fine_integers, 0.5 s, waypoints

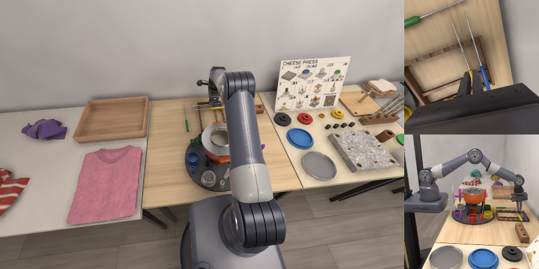R 737 4 72, 17 9 -98, 98 -4 17, 7. Base. Head -7 54. Camera 15 145 764, 58 -7 -81, -12 -99 0
73726,400,7244,22058,21379,2855,723,0,0,0,-1203,9495

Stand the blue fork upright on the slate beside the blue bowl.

76614,1283,4892,21321,21718,4821,861,-3,-4,-3,-1210,9493
